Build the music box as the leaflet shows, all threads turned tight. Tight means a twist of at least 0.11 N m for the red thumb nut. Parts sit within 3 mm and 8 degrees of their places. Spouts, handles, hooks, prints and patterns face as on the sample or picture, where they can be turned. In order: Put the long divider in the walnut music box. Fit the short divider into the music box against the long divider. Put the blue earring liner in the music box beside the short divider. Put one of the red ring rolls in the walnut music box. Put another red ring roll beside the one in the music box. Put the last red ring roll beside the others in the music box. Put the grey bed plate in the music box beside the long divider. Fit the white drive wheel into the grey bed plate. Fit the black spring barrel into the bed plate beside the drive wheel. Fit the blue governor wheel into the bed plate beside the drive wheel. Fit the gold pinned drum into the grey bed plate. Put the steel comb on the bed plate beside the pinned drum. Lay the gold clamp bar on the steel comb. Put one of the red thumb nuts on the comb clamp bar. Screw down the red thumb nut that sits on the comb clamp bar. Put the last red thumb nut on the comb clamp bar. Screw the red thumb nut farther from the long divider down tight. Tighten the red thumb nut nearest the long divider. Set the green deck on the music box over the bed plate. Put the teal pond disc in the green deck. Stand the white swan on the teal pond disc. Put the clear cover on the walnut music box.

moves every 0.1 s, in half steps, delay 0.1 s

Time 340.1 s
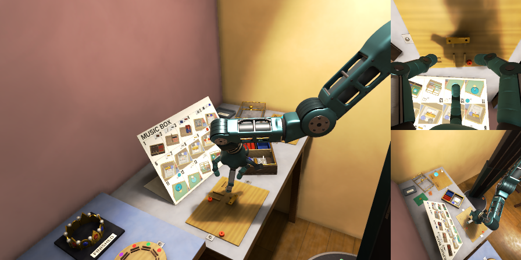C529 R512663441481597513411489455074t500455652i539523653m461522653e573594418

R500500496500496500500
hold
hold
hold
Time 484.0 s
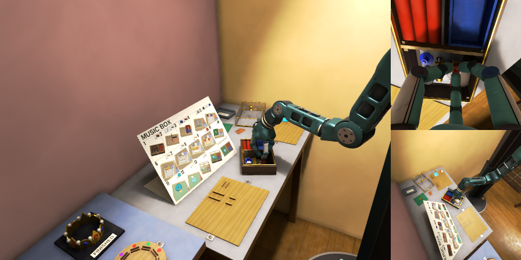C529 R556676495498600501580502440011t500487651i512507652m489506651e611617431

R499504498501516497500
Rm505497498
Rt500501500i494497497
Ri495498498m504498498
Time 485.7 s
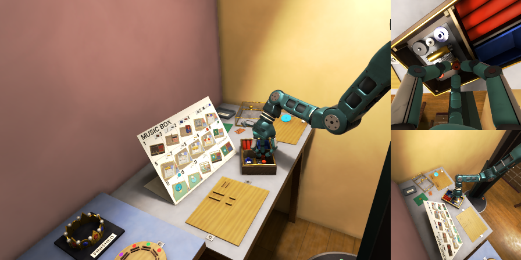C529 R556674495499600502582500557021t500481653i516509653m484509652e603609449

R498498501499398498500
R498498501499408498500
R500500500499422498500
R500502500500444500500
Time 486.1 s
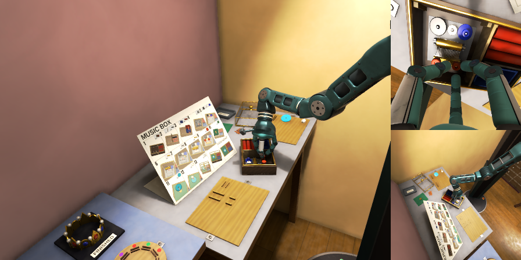C529 R556674495499600501526499597021t500481653i516509653m484509652e595600458

R500506500500466500500
R499514498500484500500
R499518498502494499500
R500514500
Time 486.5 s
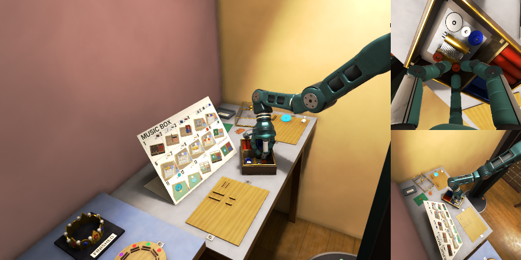C529 R556676495499600501504499600021t500481653i516509653m484509652e592598460

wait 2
Rm499501500
Rt500503500i497498500m502499500
Rt500505500i495497500m504498500
Rt500505500
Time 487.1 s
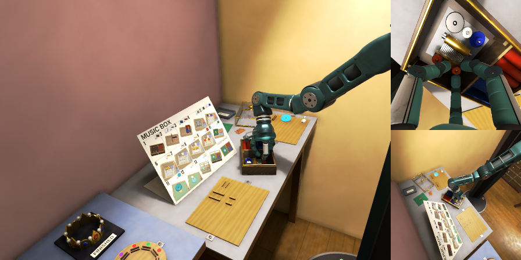C529 R556677495499600502504498600019t500482653i515509653m485509652e592597460

Rt500505500i498499500m504498500
R500500500t500504498i494497497m505497497
Rt500511494i484491490m515491491
Rt500514491i479488486m519489487
Ri480489487
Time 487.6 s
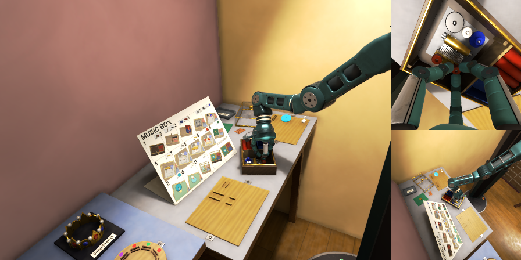C529 R556677495499600502504498600011t500487652i512507652m488507652e592597460

Rt500513493i481489489
R500498500500502500500m518490489
hold
R500500500500506500500
R500502500500510500500
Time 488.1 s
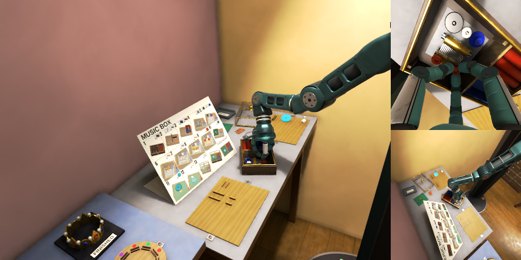C529 R556677495499600502505498600011t500487651i512507652m488507652e592597460

R500504500498518501500
R500504500498526501500t500514493i481489487m519489488
R500504500500542500500t500516491i478488485m522488485
R500504500500558500500t500518489i476487483m524486483
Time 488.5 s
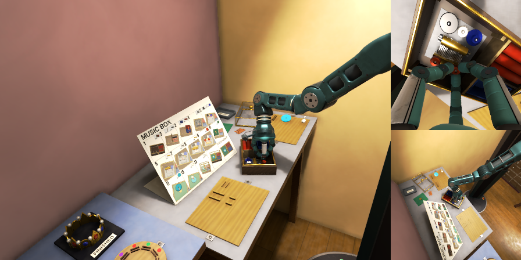C529 R556677495499600501520499598011t500487652i512507652m488507652e595600459

R502504499500566500500t500519488i476486482m525486482
R501504497499568503500i476487483
R500506496499568503500t500520488
R500506496500568504500
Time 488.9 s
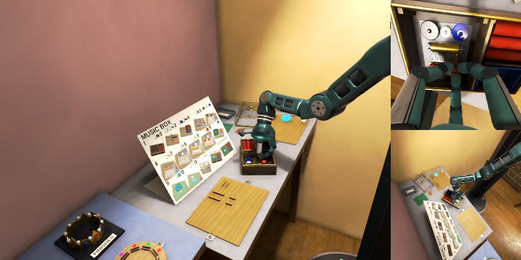C529 R556677495500600501561499579009t500487651i510506651m489507652e600606453

R500508496501568504500
R501508497501568502500
R501508497499568503500
R499508498499568503500t500517491i480488486m521487485
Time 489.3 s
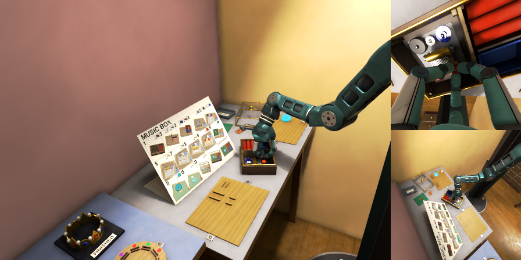C529 R556677495500600502590499543009t500487651i510506651m488507651e606611445

R499508498499568503500t500513493i485491490m517489489
R499508498498568501500t500509496i490494495m511492493
R499508498498568501500t500507497i492495496m509493494
R499508498500568500500t500508496i491494495m510493494
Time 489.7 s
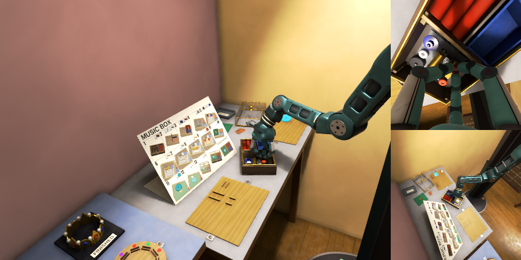C529 R556677495499600501600501496011t500487651i512507652m488507652e609615437

R501506497500568500500t500509496i488493493m511492493
R501506497500566500500i487492492m513491492
R500506496500552500500t500510495i487492492m515490491
R500506496500538500500t500510495i486492492m516489490
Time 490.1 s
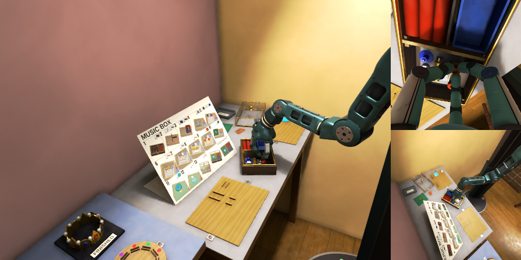C529 R556677496499600501588501452010t500488651i511506651m487508652e610617432

R499508496500524500500t500511494m517488489
R497508497500514500500t500512494i485491491m517489489
R497508499500508500500m516489490
R497508499t500512494i486492492m514490491
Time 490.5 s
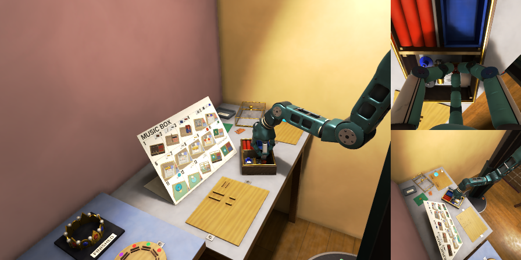C529 R556677495499600502580502440010t500487651i511506651m488507651e610617431

Rt500507497i492495496m509493495
Rt500504499i497498499m504495498
Rt500503499i497498499m503496498
R499504498t500501499i498499499m502499499
R500500500t500500499i499499499m500500499
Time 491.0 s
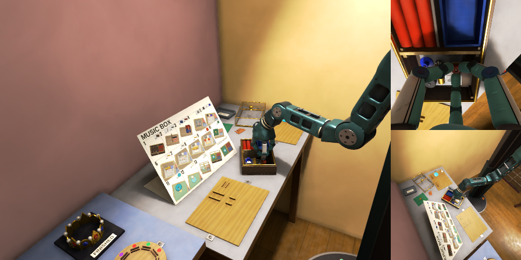C529 R556677495499600502579502439012t500486652i513507652m488507652e610617431

R500488500497498499500t500499499i500500499m499500499
R500474500499494498500t500499500m499501500
R500464500500490500500t500498500i501501500
R501464497500488500500t500497501i503502501m498501501
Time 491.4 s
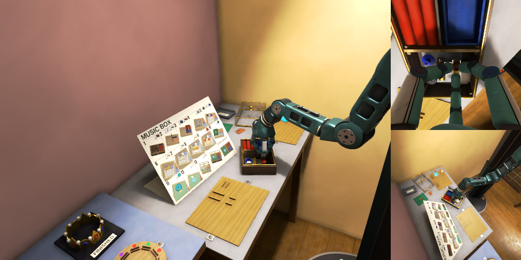C529 R556672495499600501581501442014t500485651i513507651m487508651e610617431

R502468499500490500500t500497501i503502501m498501501
R502476499500492500500t500497501m498501501
R500488500m498501501
R498496501500498500500i501501500
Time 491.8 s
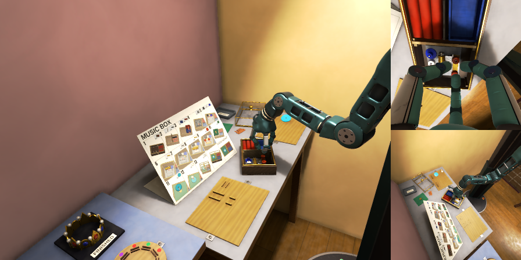C529 R556667495499600502585502447019t500482652i515509652m485509652e610617432

hold
hold
R500502496500490500500
R500502494500476500500
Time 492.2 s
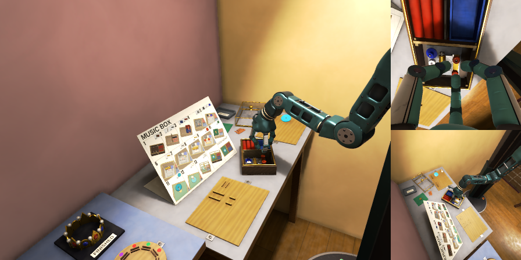C529 R556667495499600502586502449021t500481652i516509652m484509653e610617432

R499506492499460498500
R498506490499446498500
R500508487499438498500
R500508487500436500500
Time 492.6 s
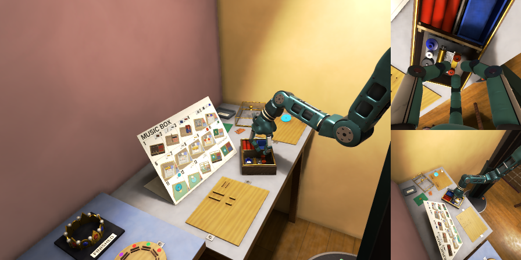C529 R556668493500600501599500483021t500481652i516509652m484509653e610616434

R498508488498434501500
R498506488498434501500
R498506488500434500500
R499508485499434498500
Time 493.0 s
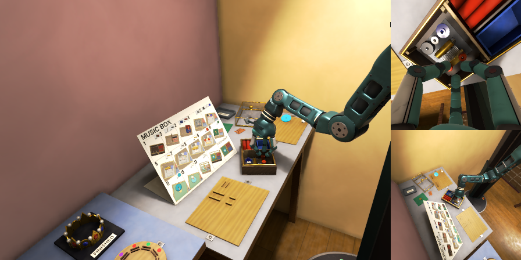C529 R555670490499600501595500530021t500481652i516509652m484509653e608614439

R499508485499434498500
R497508486500436500500
R497508486498436501500
R498508488497436499500
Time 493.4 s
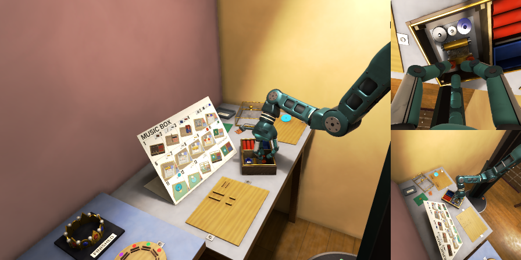C529 R555672487500600500571500571021t500481652i516509652m484509653e604611444

R501510491499442498500
R499514492500452500500
R499516496500466500500
R499518498500478500500
